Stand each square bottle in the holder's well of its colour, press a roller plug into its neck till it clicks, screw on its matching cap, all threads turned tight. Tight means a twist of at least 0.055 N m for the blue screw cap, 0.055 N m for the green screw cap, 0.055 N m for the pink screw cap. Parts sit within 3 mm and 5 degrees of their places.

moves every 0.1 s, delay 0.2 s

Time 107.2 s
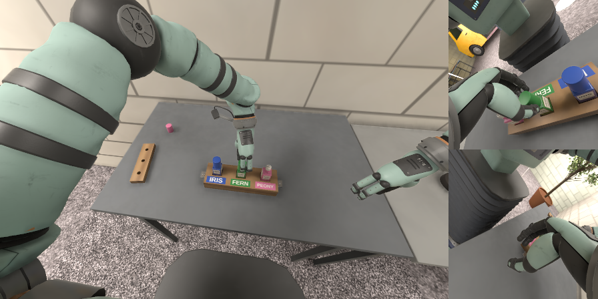C552 R582589288499600500401499489034t512516605i520562605m505563605e632529228 L513607320500600501482499598032t516482604i520437605m505439605e468518306 E508545

L496479501
L495474502500494500500m500497500
L495483501499483500500
L495492501499471500500
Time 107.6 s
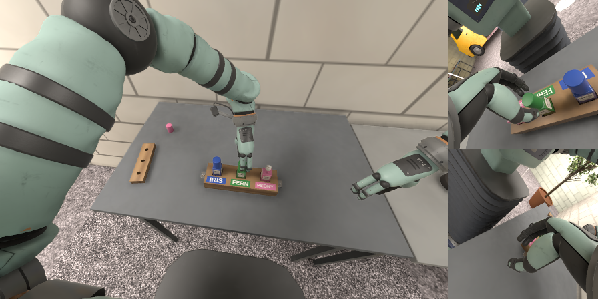C552 R582589288499600500401499489034t512516605i520562605m505563605e632529228 L512601321500600501480499598038t513486604i520435605m506435605e466514305 E508545

L495495502500460500500
L496495502500454499500e479478492
L496496502500453499500
L495496502501453500500
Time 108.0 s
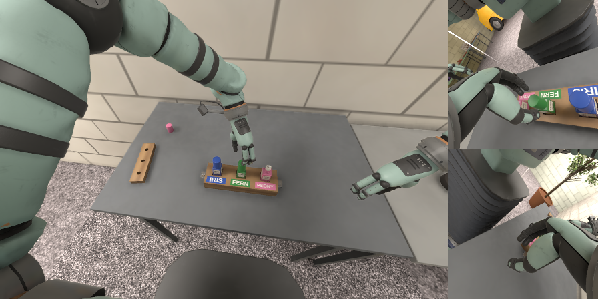C552 R582589288499600500401499489034t512516605i520562605m505563605e632529228 L511598322500600500436500577039t513487604i520435605m505435605e457505303 E508545

L495496502501453500500
L488497508500453500500
L474498520500452499500
L463499529501452499500
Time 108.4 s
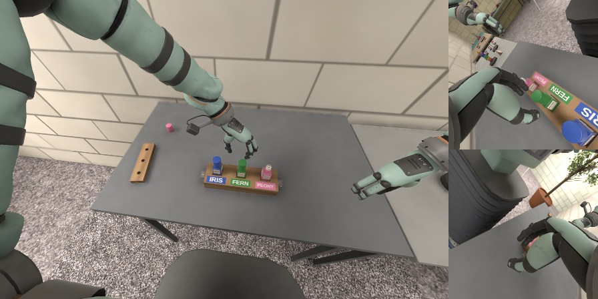C552 R582589288499600500401499489034t512516605i520562605m505563605e632529228 L510597323500600500403500524039t513487604i520435605m505435605e451499299 E508545

L459500532501453500500
L460502532500453500500
L462506531500453500500e456528508
L462509531501453501500e460537511
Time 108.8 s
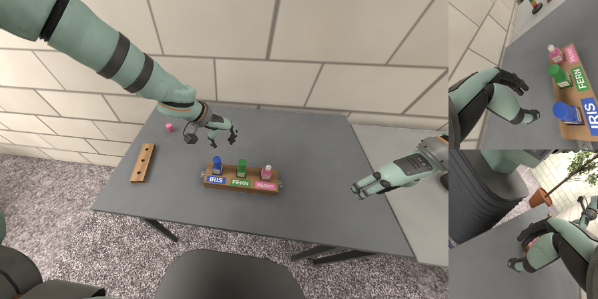C552 R582589288499600500401499489034t512516605i520562605m505563605e632529228 L496597334500600500412500453039t513487604i520435605m505435605e433498299 E508545

L461511530501452501500
L462511531501456500500
L463511531502464500500
L463512531501475501500
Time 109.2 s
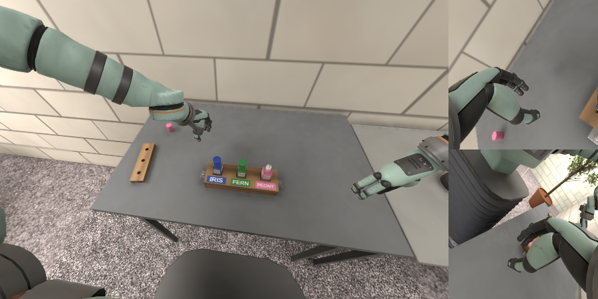C552 R582589288499600500401499489034t512516605i520562605m505563605e633529228 L479601347500600499465499406039t513487604i520435605m505435605e418510302 E508545

L463512532501488501500e489518504
L462511532e482523502
L461511531
L461512530
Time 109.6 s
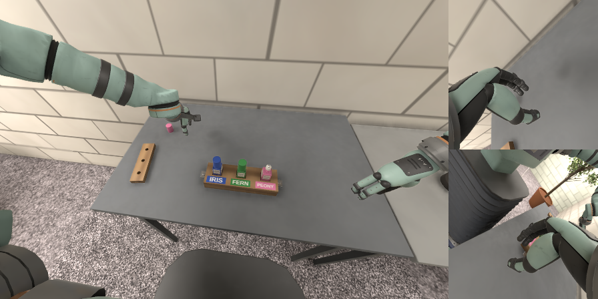C552 R582589288499600500401499489034t512516605i520562605m505563605e632529228 L463607361500600499503499400039t513487604i520435605m505435605e415517304 E508545

L463511530e488523502
L467511527
L473512521
L482509514
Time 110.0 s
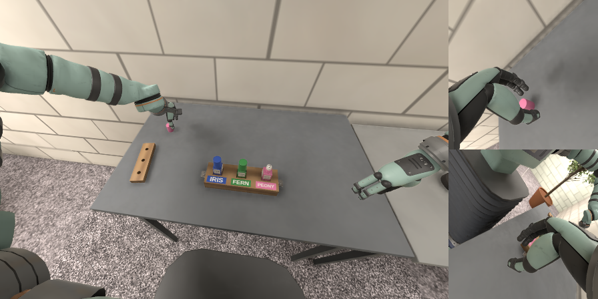C552 R582589287499600500401499489034t512516605i520562605m505563605e633529228 L444613376500600499504499400039t513487604i520435605m505435605e408527304 E508545

hold
L498499500
hold
hold
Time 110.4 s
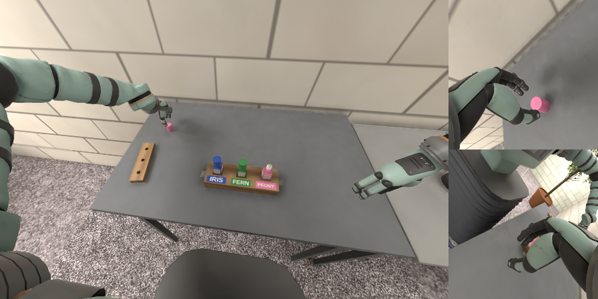C552 R582589287499600500401499489034t512516605i520562605m505563605e633529227 L438616381500600500503500400039t513487604i520435605m505435605e408530305 E508545

L501507499
L501515499t499497500i500503500m500502500
L500515499t500496500i500501500m500501500
L500512499t500491499i500504499m500503499
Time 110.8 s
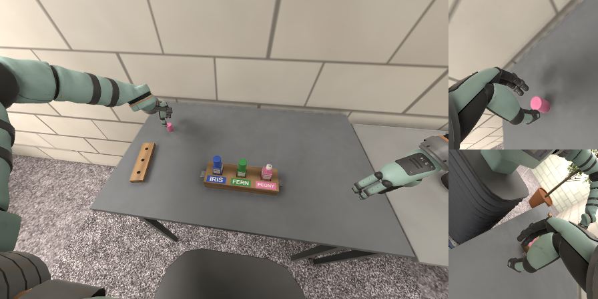C552 R582589287499600500401499489034t512516605i520562605m505563605e633529228 L438618381500600500503500400039t513487604i520435605m505435605e408531305 E508545

L501506499t500496500i500504500m500504500
L500502498t500496500i500505500m500509500
L499500498t500498501m500504501
Lt500497500i500504500m500504500
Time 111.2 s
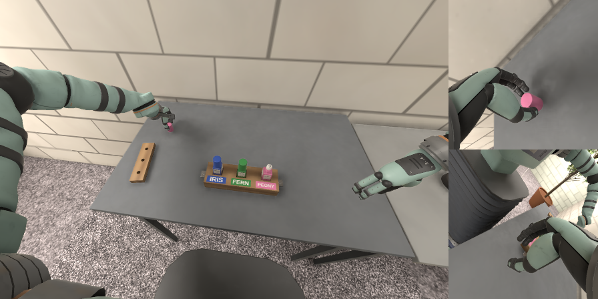C552 R582589287499600500401499489034t512516605i520562605m505563605e633529227 L439624381499600500503500400029t513480604i520439605m505438605e409535306 E508545

Lt500497500i500504500m500503500
Li500501500m500502500
L500497499500498500500t500492498i499503499m500505499
L502486498500489500500t501486496i499505498m500506497
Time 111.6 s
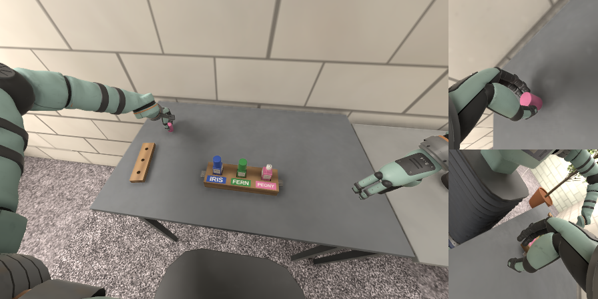C552 R582589287499600500401499489034t512516605i520562605m505563605e633529228 L438624381499600500503500400023t513478604i520443605m505443605e409535307 E508545

L506474495500479499500t501485495i499506498m500507497
L517470487500470500500t501486496i499507498m500508497
L528471480500463500500
L536476475500460500500
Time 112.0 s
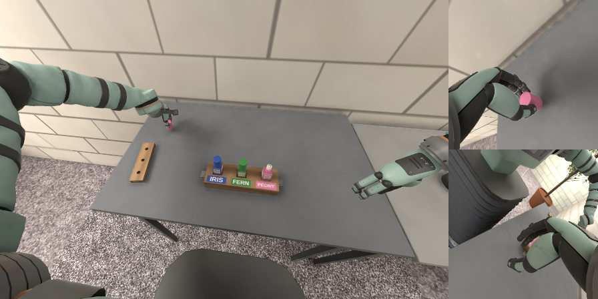C552 R582589287499600500401499489034t512516605i520562605m505563605e633529227 L441617380500600500526500403019t513475604i520444605m505445605e412529307 E508545

L540483472500459501500
L542486471499459501500
L542487470499459500500
L542487470499459500500
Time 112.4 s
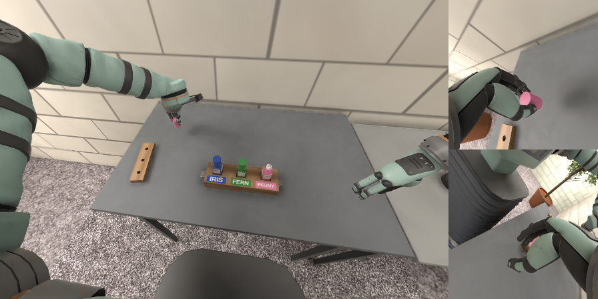C552 R582589287499600500401499489034t512516605i520562605m505563605e632529228 L456608369500600501576501435018t513476604i520444604m505445605e431523311 E508545

L541486470499459500500
L541486469500459500500
L541487470500459500500
L542487470499459499500
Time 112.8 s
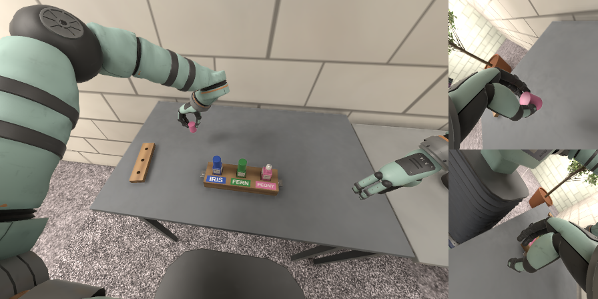C552 R582589287499600500401499489034t512516605i520562605m505563605e632529228 L474603357500600501600500491018t513476604i520444604m505445605e450523312 E508545

L542487470499459499500
L541487471499460499500
L541488470499459499500
L541488470500459499500
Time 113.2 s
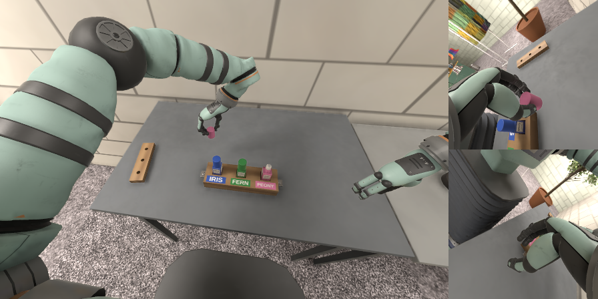C552 R582589287499600500401499489034t512516605i520562605m505563605e632529228 L493597344500600501586500551018t513476604i520444604m505445605e463527311 E508545

L541489470500459500500
L541493469499459499500
L541497469499459499500
L541501470499459499500
